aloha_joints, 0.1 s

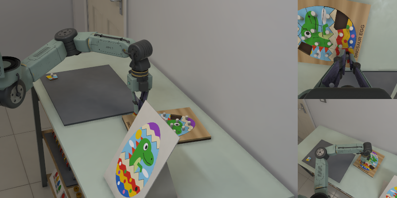R joints -42 100 80 103 -103 -97 27, 705 -91 905, -1 0 -100, -100 -1 1, 9. Torso joints 610. Base. Camera 126 -1505 1766, 35 81 -47, 92 -39 2
[-0.727, 1.753, 1.403, 1.792, -1.791, -1.699, 0.463, 0.08, 0.610, 0.000, 0.000, 0.000]

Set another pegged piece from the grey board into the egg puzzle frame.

[-0.620, 1.745, 1.408, 1.728, -1.773, -1.699, 0.594, 0.00, 0.610, 0.000, 0.000, 0.000]
